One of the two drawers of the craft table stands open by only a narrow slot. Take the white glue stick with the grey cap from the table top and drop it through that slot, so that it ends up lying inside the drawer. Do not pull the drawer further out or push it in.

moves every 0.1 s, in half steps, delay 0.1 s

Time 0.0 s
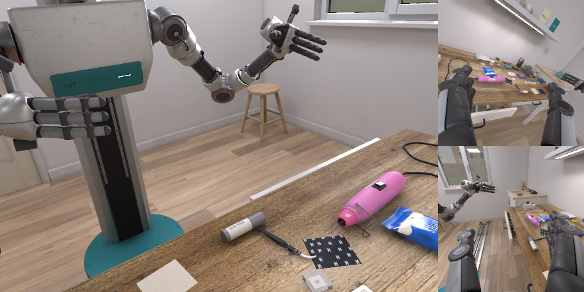C526 R443536371590507542542496410126t500425645i523574647m500574647r477574647e335585387 L553530473514507401408464484126t500576645i523426647m500426647r477426647e496584565

hold
Li500498499r500498499
Li500490495r500490495
Li500486493r500486493
Li500480489r500480489
Li500485491r500485491
Li500487491r500487491
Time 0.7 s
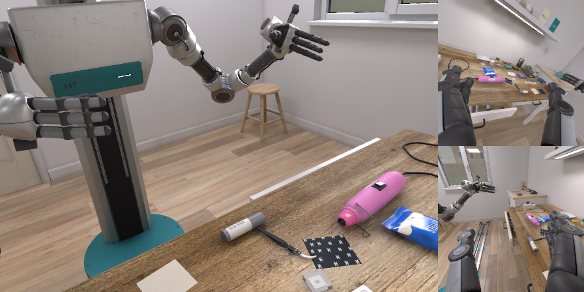C526 R443536371590507542542496410126t500425645i523574647m500574647r477574647e335585387 L553530473514507401408464484126t500576645i523407637m500426647r477407637e496584565

Li500491492r500491492
hold
hold
L495502491503500500500
L488504476506500500500i500499500r500499500
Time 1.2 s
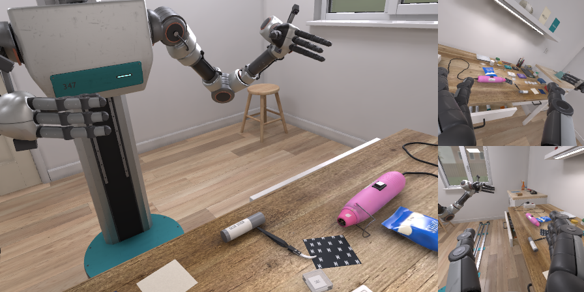C526 R443536371590507542542496410126t500425645i523574647m500574647r477574647e335585387 L552530473514507401408464484126t500576645i523398629m500426647r477398629e496584565

L476510454508498500500i500500501r500500501
L465518431514496500500i500500501r500500501
L457524417520496501500
L454530411525496501500
L453534410525494501500i500499499r500499499
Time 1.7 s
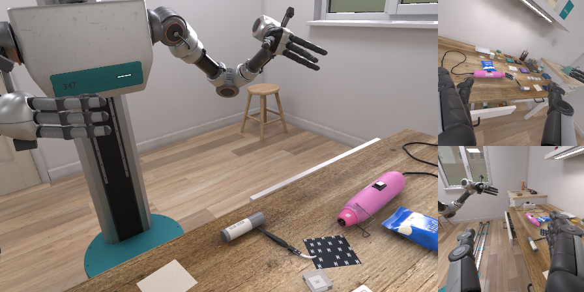C526 R443536371590507542542496410126t500425645i523574647m500574647r477574647e335585387 L544535456516521404409466477126t500576645i523398630m500426647r477398630e502579567

L453538410525494501500
L452540411528496501500
L453542412531494501500e601416432
L458540418528494501500e589428413
L465538428525494501500e560472394
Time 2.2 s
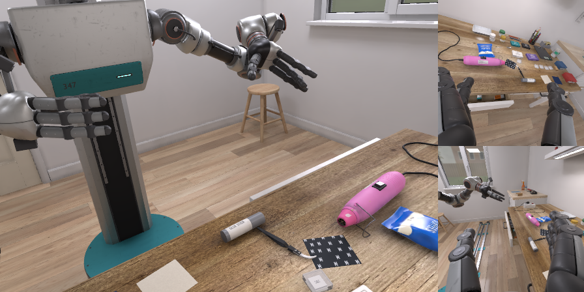C526 R443536371590507542542496410126t500425645i523574647m500574647r477574647e335585387 L531548429521547414411473463126t500576645i523398630m500426647r477398630e531556553

L467538430525494501500e532520371
L463540423528494501500e514538346
L457544414531494501500e500538337
L456548412531494501500e486528343
L454550414528494501500e474520356
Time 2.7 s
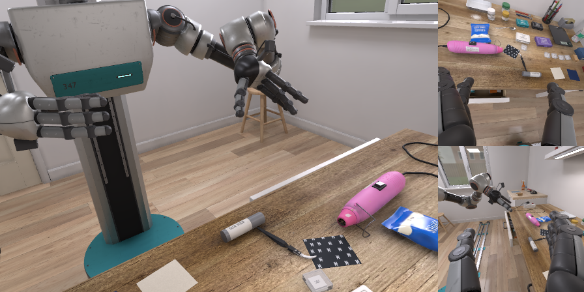C526 R443536371590507542543496410126t500425645i523574647m500574647r477574647e335585387 L522559409525566429413482453126t500576645i523398630m500426647r477398630e535563521

L454550417528496501500e467514369
L456552418528496501500e465502379
L457554417525494501500e476478393
L458556418523494501500e486456406
L461556424520496501500e488448415
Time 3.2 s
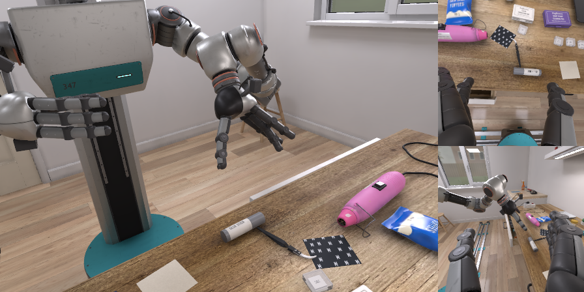C526 R443536371590507542542496410126t500425645i523574647m500574647r477574647e335585387 L509576384527583452416496445126t500576645i523398630m500426647r477398630e528561481

L465552434517498500500e478462424
L477538453510498502500
L487524471
L493514487
L497506497
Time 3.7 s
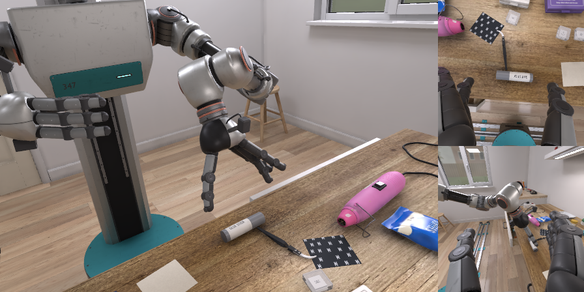C526 R443536371590507542542496410126t500425645i523574647m500574647r477574647e335585387 L504585372528587460417500444126t500576645i523398630m500426647r477398630e523556469

L499502499
hold
hold
hold
L500514494
L502530487500502500500
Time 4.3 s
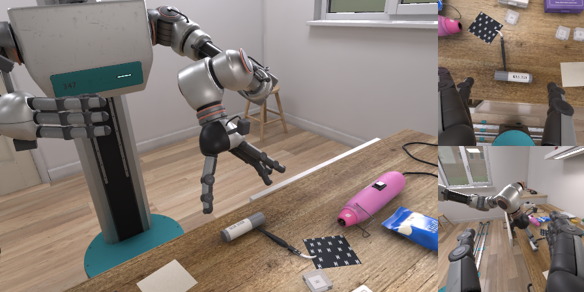C526 R443536371590507542542496410126t500425645i523574647m500574647r477574647e335585387 L504586372528587459417500444126t500576645i523398630m500426647r477398630e522557468

L503546483
L503554483500502500500t500497500i500499499m500503500r500499499
L502548487t500495500m500505500
L500536494m500505500
L501528499t500496500m500504500
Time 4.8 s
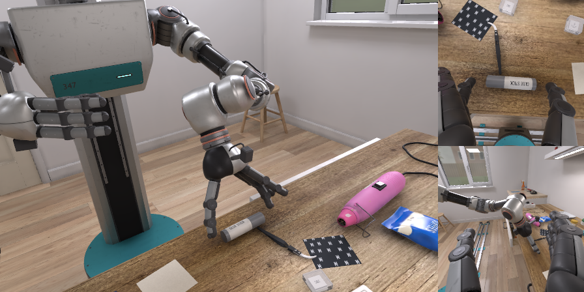C526 R443536371590507542542496410126t500425645i523574647m500574647r477574647e335585387 L504599368527587459416500445123t500571645i523399631m500431647r477399631e520561468

L501524499m500501500
L500514500t500493502i500500499m500512503r500500499
Lt500499500i500498498m500501500r500498498
Lt500497501i500498498m500507501r500498498
Lt500489502i500500499m500517502r500500499
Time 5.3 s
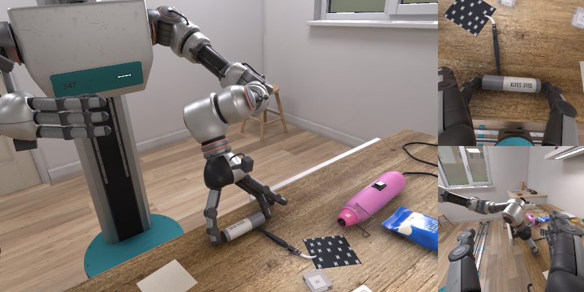C526 R443536371590507542542496410126t500425645i523574647m500574647r477574647e335585387 L504602368527587459416500445112t500567646i523401632m500437648r477401632e519562469

Lt500498499i500497497m500501499r500497497
Lt500494498m500502498
Lt500493498m500502498
Lm500500499
Lt500498499m500503499
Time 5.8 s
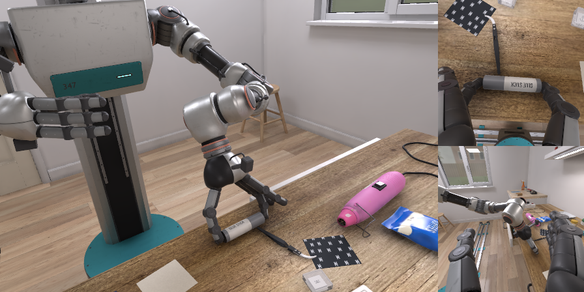C526 R443536371590507542542496410126t500425645i523574647m500574647r477574647e335585387 L504602368527587459416500445096t500558645i523402633m500445647r477402633e519562469

Lt500498500m500509500
Lt500485501i500499499m500531498r500499499
Lt500470500i500502501m500547493r500502501
Lt500471500i500505504m500540495r500505504
Lt500496500i500492493m500497500r500492493
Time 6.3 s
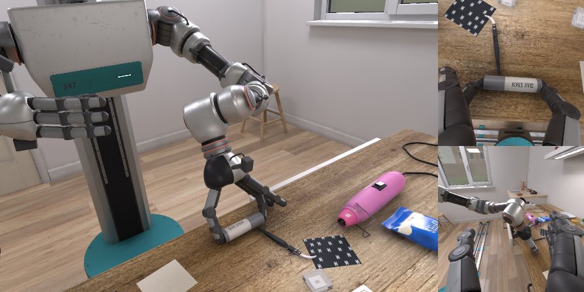C526 R443536371590507542542496410126t500425645i523574647m500574647r477574647e335585387 L504602368527587459416500445091t500558645i523405636m500449647r477405636e519562469

Li500490491r500490491
Lt500495499i500491492r500491492
Li500497497r500497497
Lm500502500
Lm500504500
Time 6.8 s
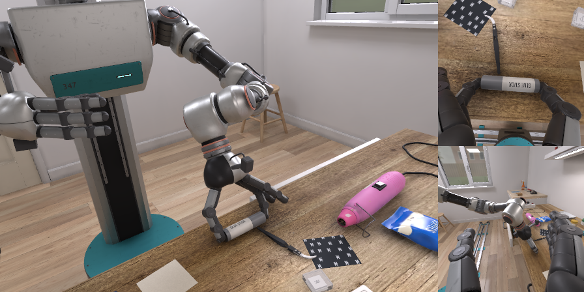C526 R443536371590507542542496410126t500425645i523574647m500574647r477574647e335585387 L504602368527587459416500445094t500555644i523398629m500443646r477398629e519562469

Lt500497500
L501490501m500506500
L505476506m500506500
L518462522t500497501m500507500
L533454541
L545460559t500496501m500507501e541492555
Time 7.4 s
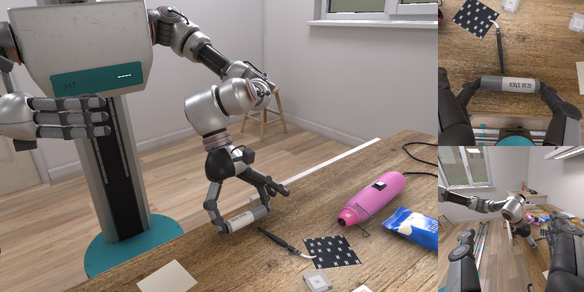C526 R443536371590507542542496410126t500425645i523574647m500574647r477574647e335585387 L507596371527587459416500445094t500556644i523397629m500444646r477397629e524560473

L553474574m500507501
L557486581m500508501
L558494582500500500500t500495501
L556502582m500509501
L553510585501498499500
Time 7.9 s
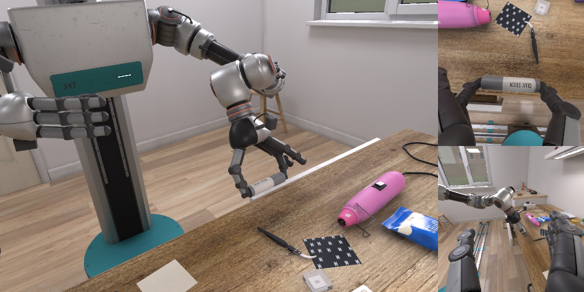C526 R443536371590507542542496410126t500425645i523574647m500574647r477574647e335585387 L522591393527587458416500445094t500556645i523397629m500445646r477397629e536557496

L549512583t500494500m500509501
L542516579500500500500m500510501
L529516560
L517512539
L508508520t500493501m500511501
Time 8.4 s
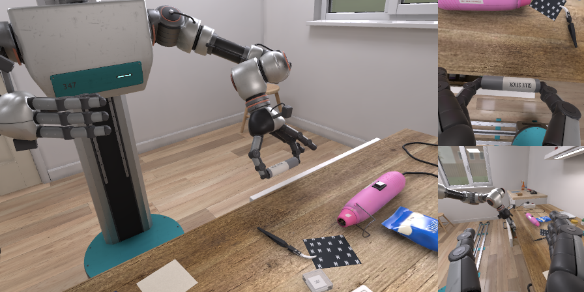C526 R443536372590507542542496410126t500425645i523574647m500574647r477574647e335585387 L532594413528586458417500445093t500556645i523397629m500445646r477397629e540553517

L501504510
L501502504
Lm500511501
Lm500512501
Lt500492500
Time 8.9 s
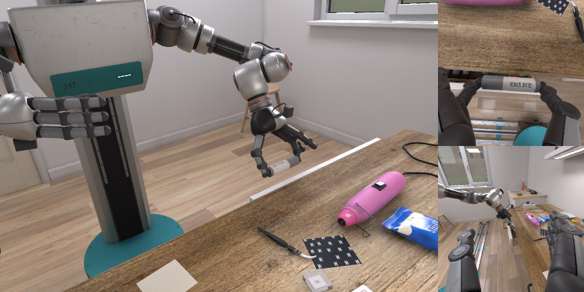C526 R443536371590507542542496410126t500425645i523574647m500574647r477574647e335585387 L533595415528587458417500445093t500556645i523397629m500445647r477397629e540553519

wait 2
L500512497t500492500m500513500
L503526494
L503534494t500491500
L503534494m500513500
L502530496
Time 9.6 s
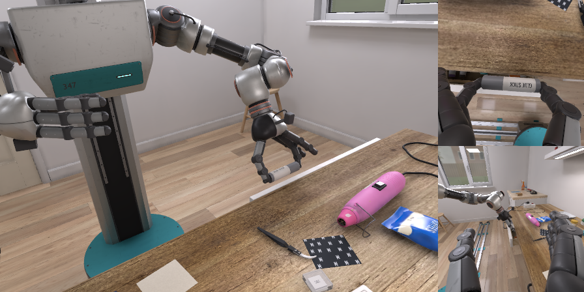C526 R443536371590507542542496410126t500425645i523574647m500574647r477574647e335585387 L533601414528587459417500445093t500556645i523397629m500446646r477397629e539555518

L499526499t500491501m500514501
L500522500
L500518500t500494501m500511501
L500510500t500501502m500505502
Lt500504502m500501502
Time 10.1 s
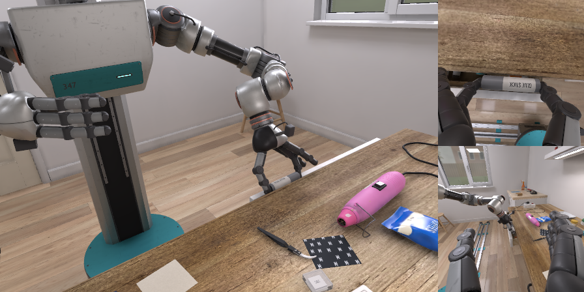C526 R443536371590507542542496410126t500425645i523574647m500574647r477574647e335585387 L533607413528587458417500445093t500556645i523397629m500446647r477397629e538557518

Lt500505502m500499502
Lt500505501m500497501
Lt500505500m500494500
Lt500504499m500493499
Lm500493498
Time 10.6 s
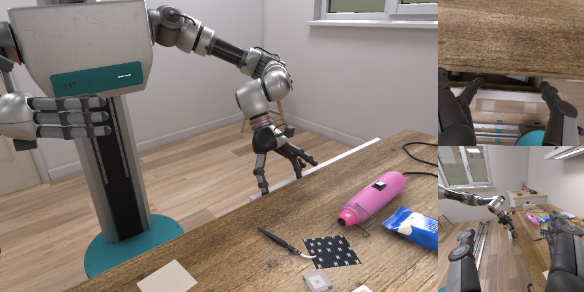C526 R443536371590507542542496410126t500425645i523574647m500574647r477574647e335585387 L533607413528587458417500445102t500563647i523397629m500443649r477397629e538557518

hold
hold
Lt500501499
hold
hold
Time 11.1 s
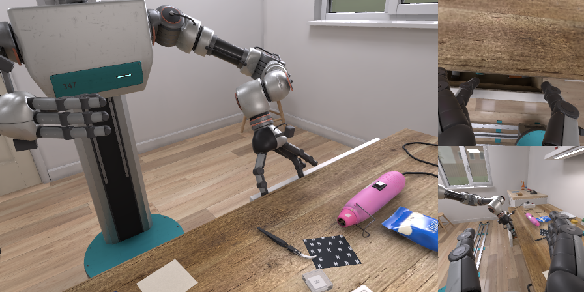C526 R443536371590507542542496410126t500425645i523574647m500574647r477574647e335585387 L533607413528587458417500445111t500565645i523397629m500436647r477397629e538557518

L500488503t500502500m500499500
L498470507t500507500m500494500
L502450517t500510500m500490500
L506434527499500499500t500508500
L514424539496500498500t500505500
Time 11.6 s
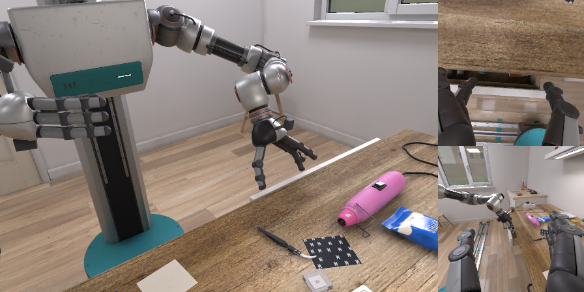C526 R443536371590507542542496410126t500425645i523574647m500574647r477574647e335585387 L534599416528586458417500445126t500573645i523397629m500428647r477397629e540552521

L520424544496500498500
L524428546497500497500
L524438543497500497500
L520456533
L515472522
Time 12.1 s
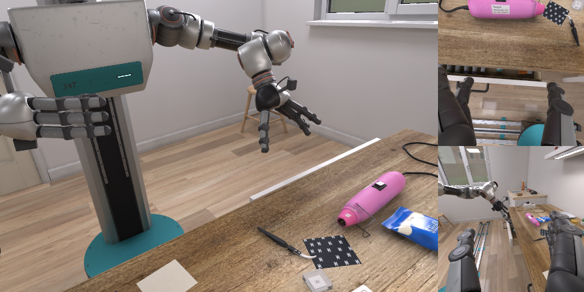C526 R443536371590507542542496410126t500425645i523574647m500574647r477574647e335585387 L539580428531584455417501444126t500576645i523397629m500426647r477397629e543540535

L510486510
hold
hold
hold
hold
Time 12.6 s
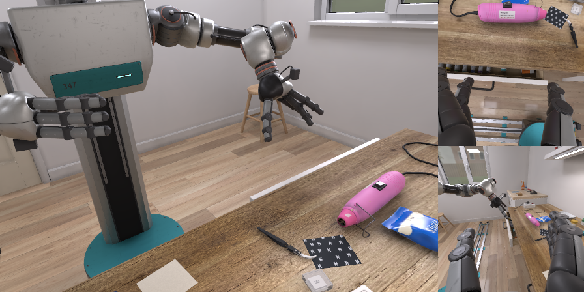C526 R443536371590507542542496410126t500425645i523574647m500574647r477574647e335585387 L540577430530584455417500445126t500576645i523397629m500426647r477397629e543538536

hold
hold
hold
hold
hold
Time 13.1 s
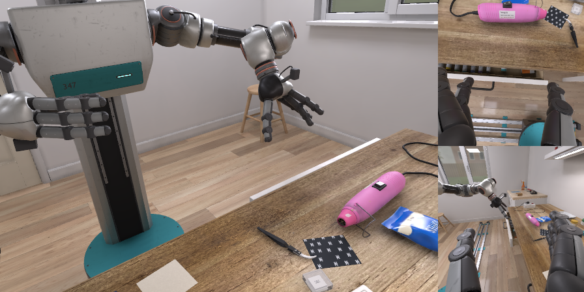C526 R443536371590507542542496410126t500425645i523574647m500574647r477574647e335585387 L540577430530584455417500445126t500576645i523397629m500426647r477397629e543538536

done
